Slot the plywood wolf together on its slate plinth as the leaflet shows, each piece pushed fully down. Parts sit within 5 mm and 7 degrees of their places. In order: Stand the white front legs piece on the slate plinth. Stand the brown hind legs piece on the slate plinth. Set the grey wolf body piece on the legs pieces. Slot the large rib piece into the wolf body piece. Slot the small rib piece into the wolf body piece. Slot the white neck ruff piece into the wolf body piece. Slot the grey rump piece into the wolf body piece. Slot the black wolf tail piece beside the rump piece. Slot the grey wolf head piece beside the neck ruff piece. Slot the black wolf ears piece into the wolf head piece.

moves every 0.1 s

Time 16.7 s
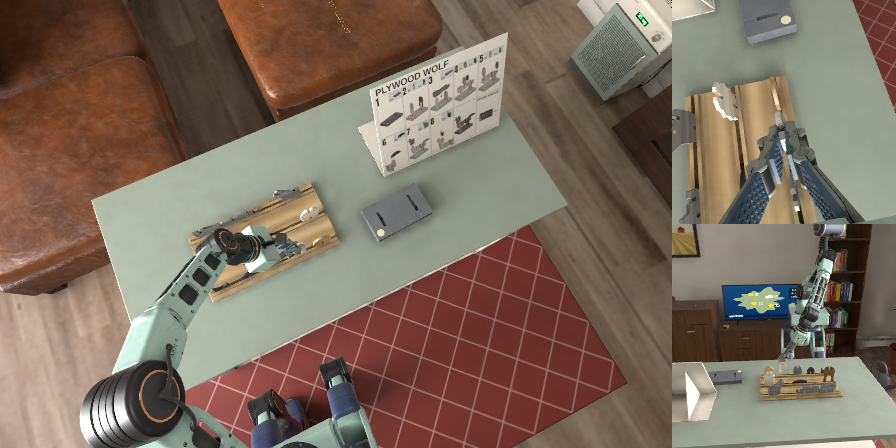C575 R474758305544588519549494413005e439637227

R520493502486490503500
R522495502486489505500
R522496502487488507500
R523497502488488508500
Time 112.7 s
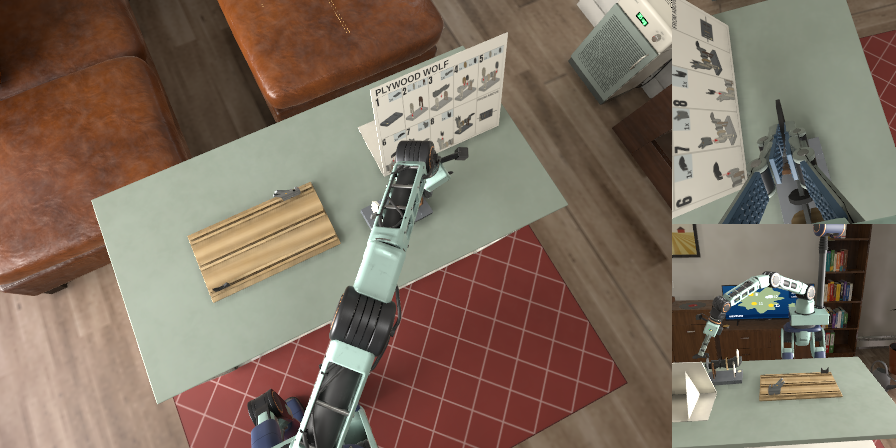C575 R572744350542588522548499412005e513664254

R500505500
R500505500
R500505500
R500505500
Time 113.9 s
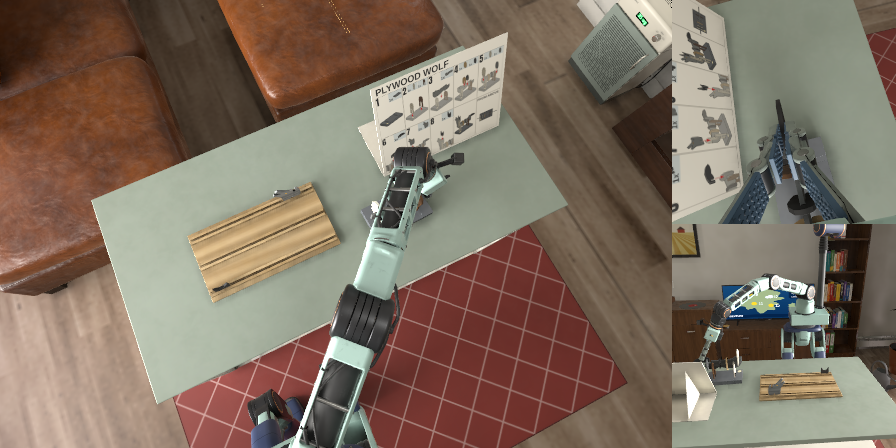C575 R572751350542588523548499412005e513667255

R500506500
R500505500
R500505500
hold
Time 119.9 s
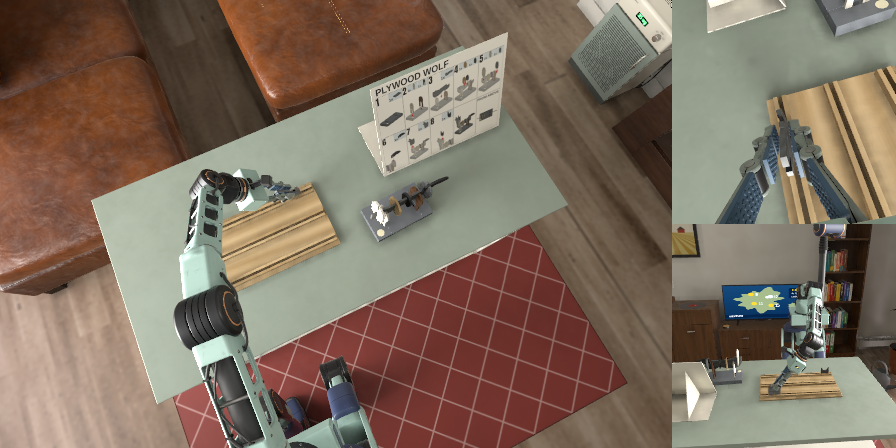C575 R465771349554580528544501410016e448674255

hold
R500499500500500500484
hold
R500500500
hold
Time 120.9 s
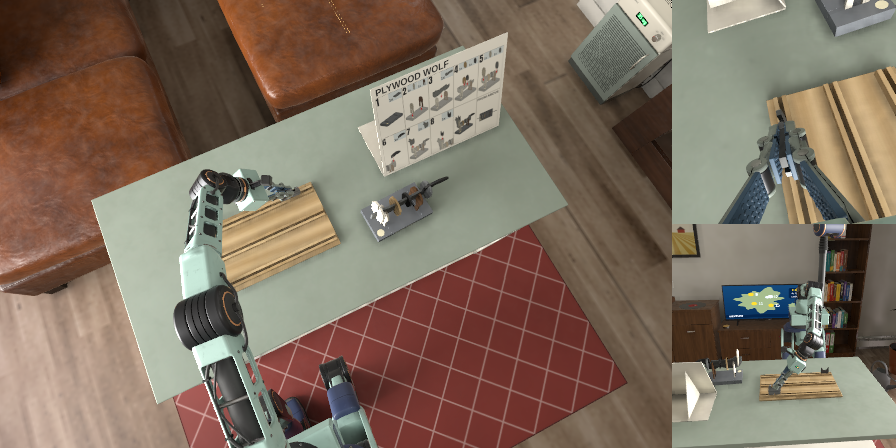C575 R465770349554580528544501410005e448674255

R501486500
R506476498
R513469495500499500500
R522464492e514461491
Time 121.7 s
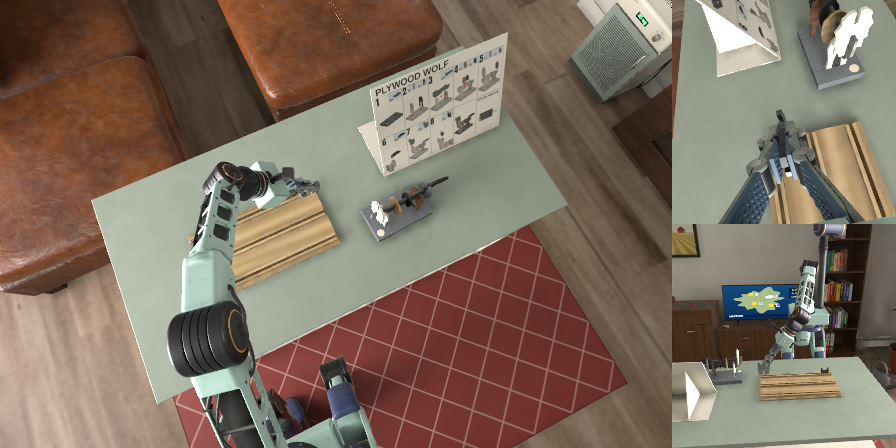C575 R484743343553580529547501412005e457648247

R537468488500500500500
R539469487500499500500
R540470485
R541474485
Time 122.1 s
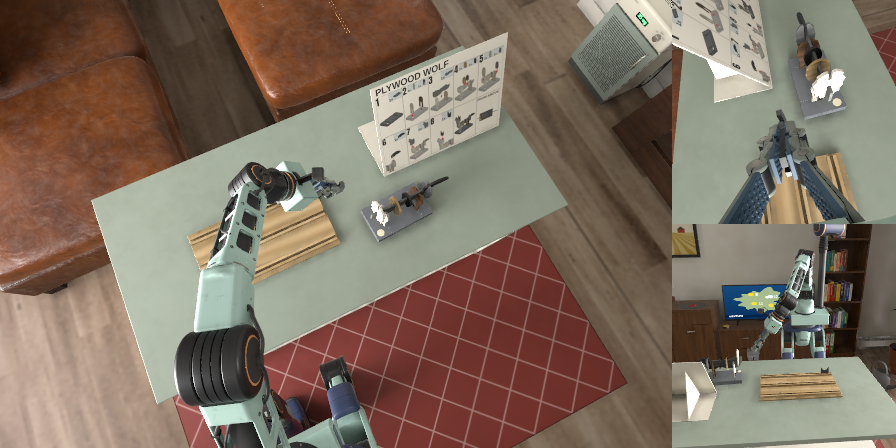C575 R499731338553580530548502412005e465635239

R542478486500499500500
R543481486
R544484485
R540490486
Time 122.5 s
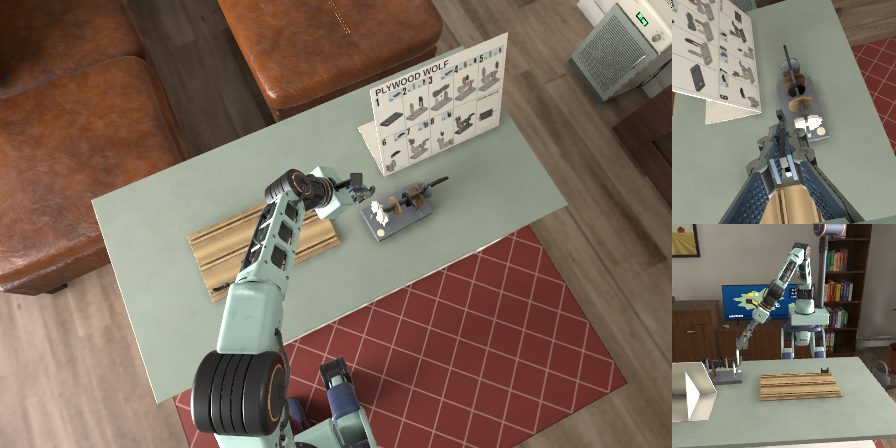C575 R520722331552580531549502413005e474627233

R533496489499499499500
R522502492
R512506496
R505505498
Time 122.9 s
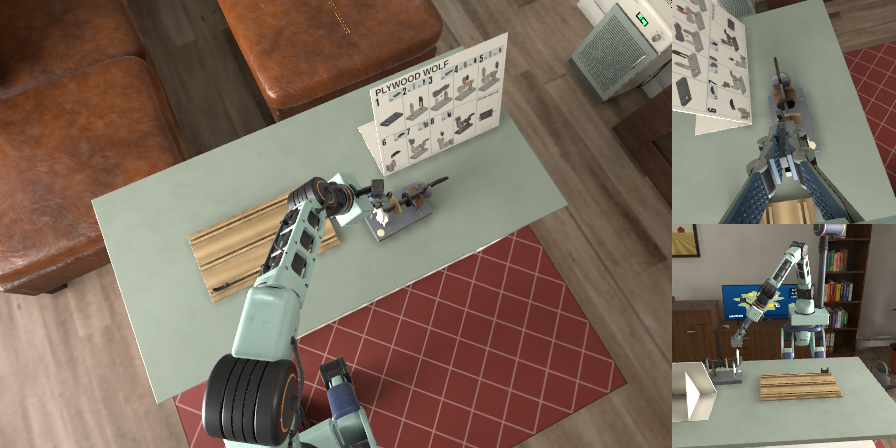C575 R529724328553580530549501413005e478625231

hold
hold
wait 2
R500502500501500500500
R500503500
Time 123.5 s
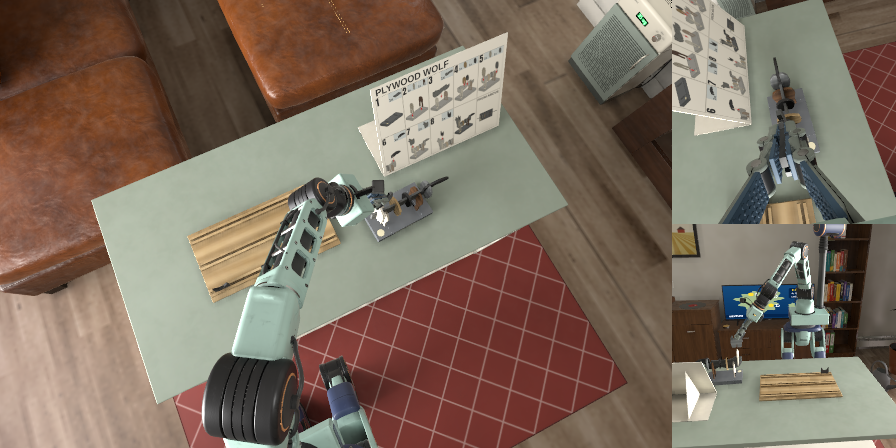C575 R529724328553579531549501413005e478625231

R500504500
R500505500
R500506500
R499506500e504502502
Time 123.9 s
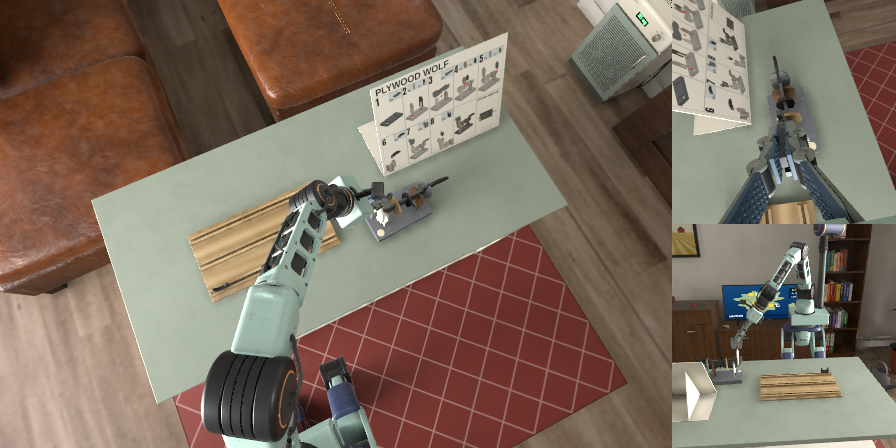C575 R529726328553579531549501413005e478626232

R499506500e504502502
R501505500e501502502
R500505500500500501500e500502502
R500505500
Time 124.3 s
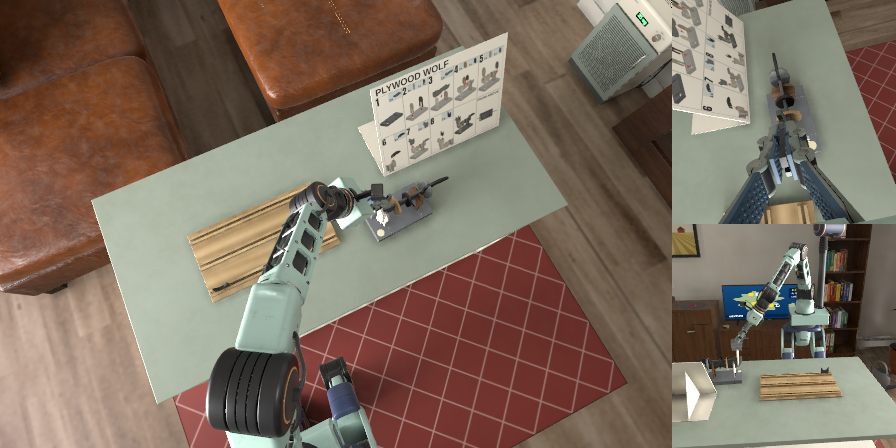C575 R529728328552579531549501413005e478626233

R500505500
R500506500
R500506500
R500505500
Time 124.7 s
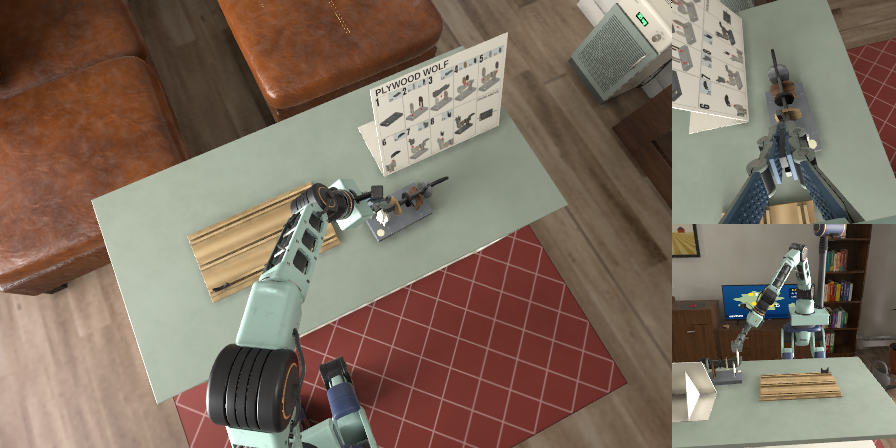C575 R529731328552580531549502413005e478627234

R500504500
R500505500
R500506500
R500506500
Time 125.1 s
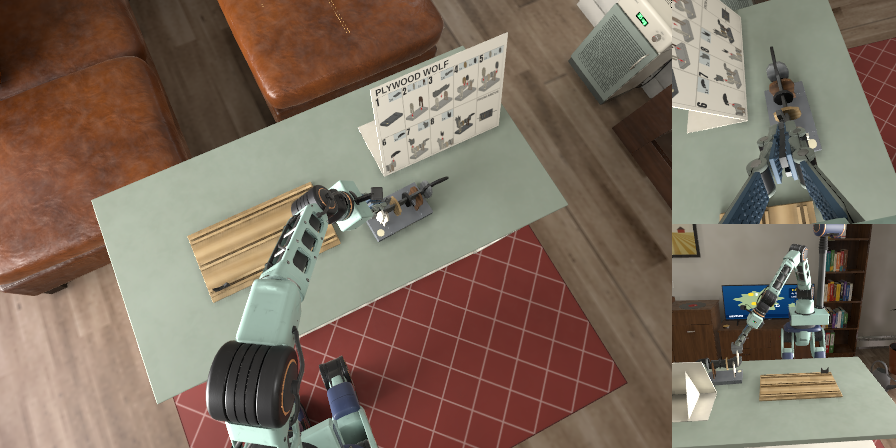C575 R529733328552580531549502413005e478628235

R500505500
R500505500
R500505500
R500505500
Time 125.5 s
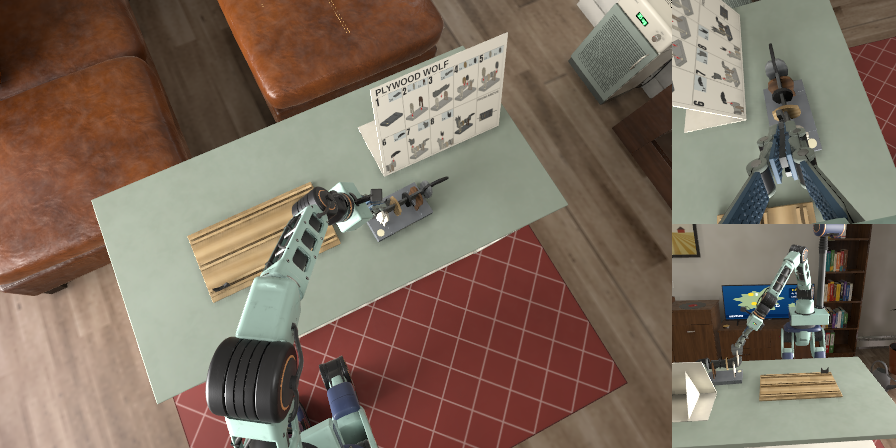C575 R529736328552580531549502413005e477629236

R499505500
R499505500
R500505500
R501505500
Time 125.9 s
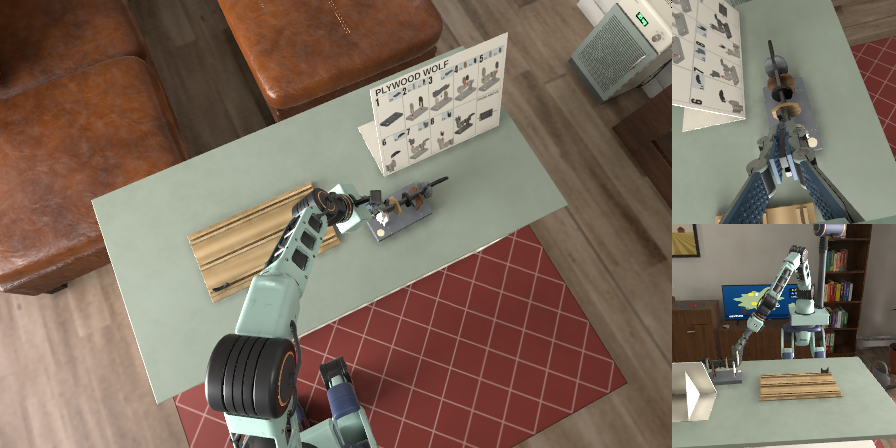C575 R529738328552580531549502413005e477630237

R500504500
R500500500
hold
hold
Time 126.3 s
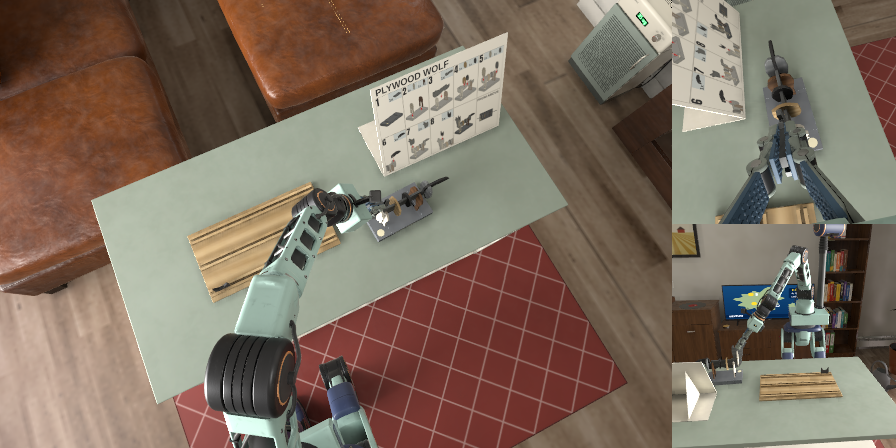C575 R529738328552580531549502413005e477630237

hold
hold
hold
R500501500500500500511
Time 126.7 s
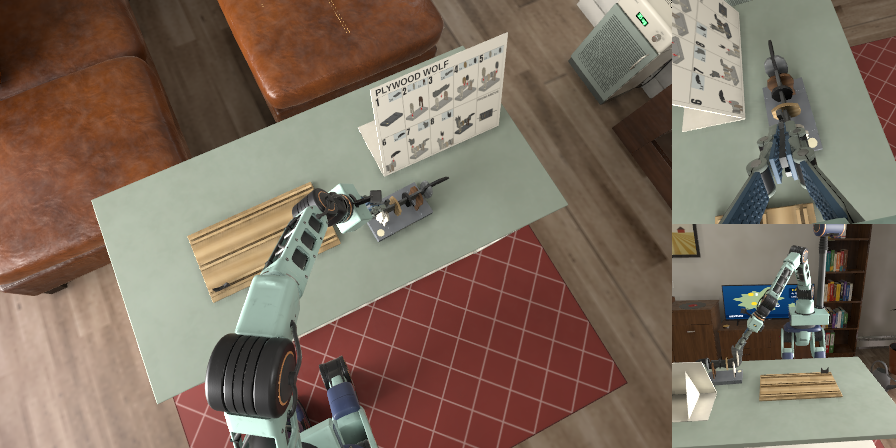C575 R529738328552580531549502413005e477630237

hold
R500500500
hold
R500498499
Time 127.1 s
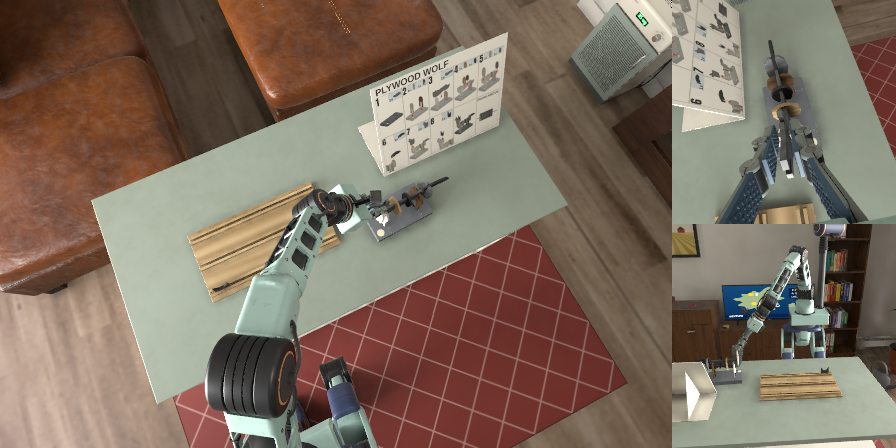C575 R529738328552580531549502413017e477630237

R498493499
R496485498
R493474497
R490467494500500500513
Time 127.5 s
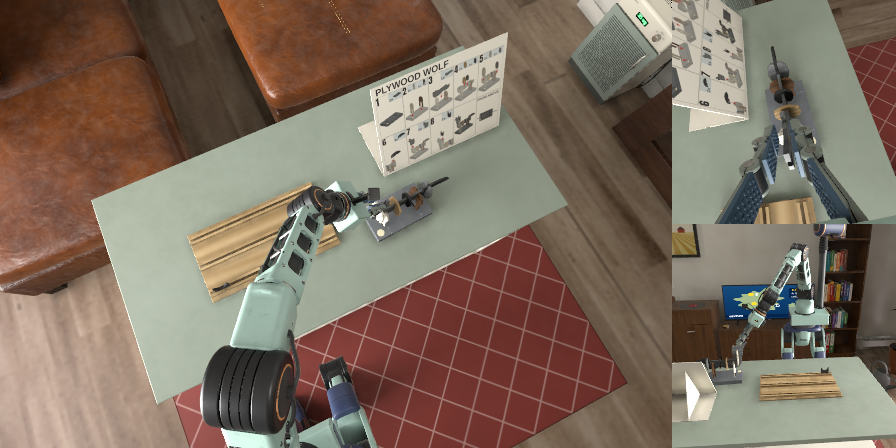C575 R526729327552579531549502413017e477627233

R483465489
R474469483499501500500
R465484477499501501500
R460500473499501501500
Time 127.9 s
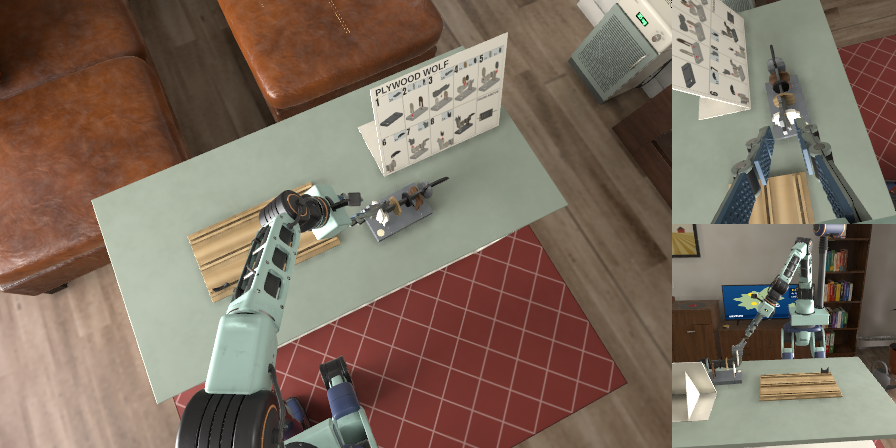C575 R516719320551580531549502413030e474619223

R458510472
R457515472499501501500
R459518473
R459519473499501501500e488499493
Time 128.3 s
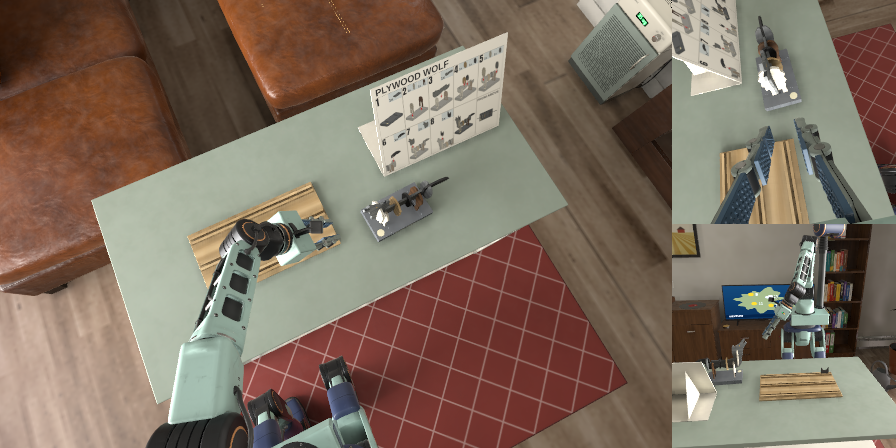C575 R496726306551581530548502412030e467617216

R459520473e488500495
R459520472499501501500
R460519473499501501500
R459519473498501501500
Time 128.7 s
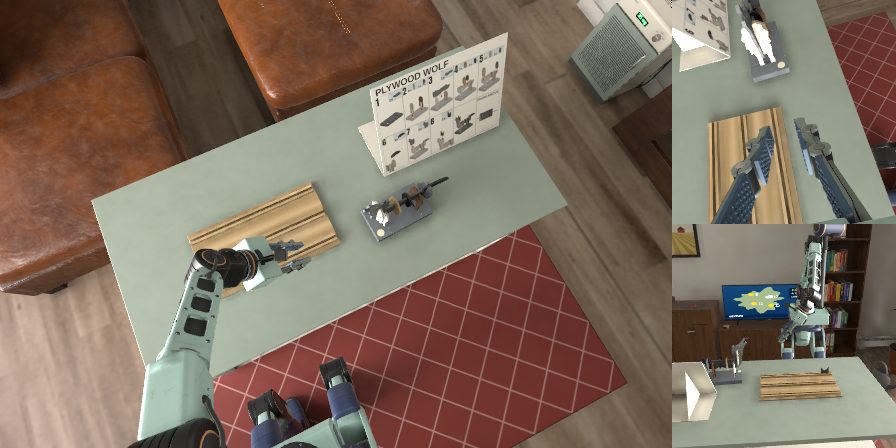C575 R480734296550581529547502412030e461617213

R459519473498501501500
R459519473499501501500
R459519473
R459520472499501501500
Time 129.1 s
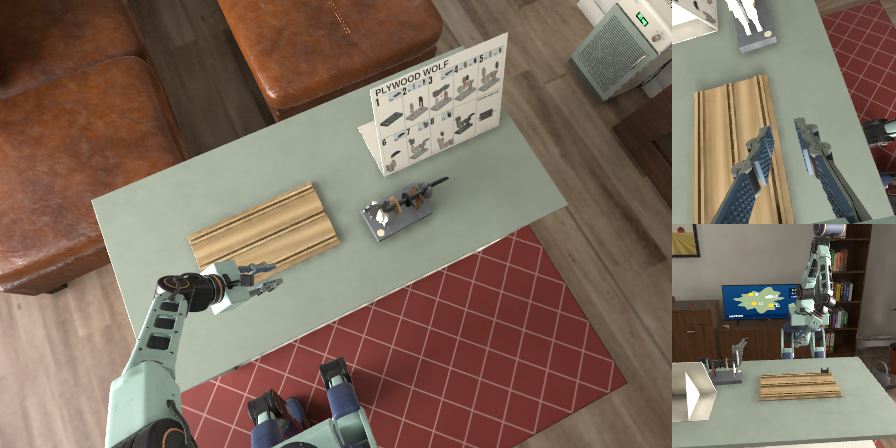C575 R459743282550582527546502411030e452619212

R460519473499501502500
R459520473
R459519473499501501500
R459519474499501501500e479512501
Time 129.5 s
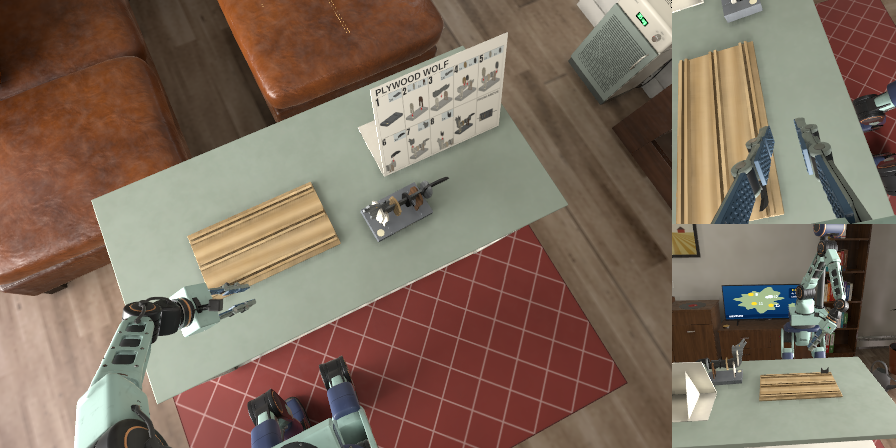C575 R441752270548584526545502411030e442623210

R459520475e479514501
R458521476499500501500
R463519481499501501500
R468517487
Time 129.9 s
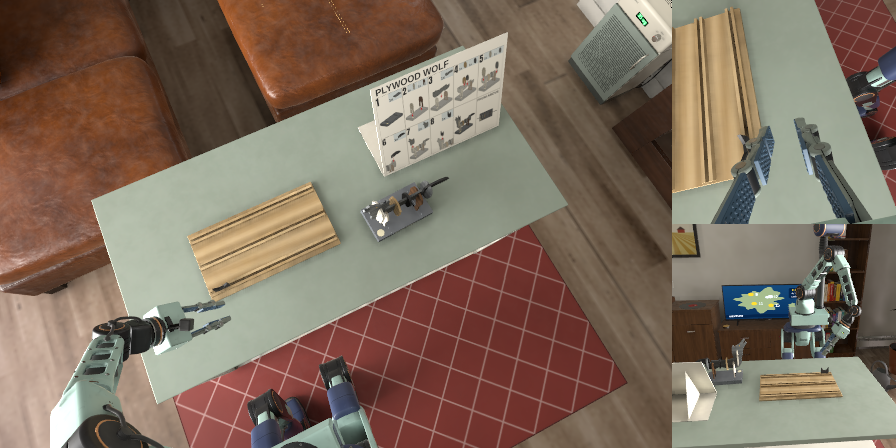C575 R424760261548584525544501410030e432630210

R477514493
R486510499
R494506502
hold
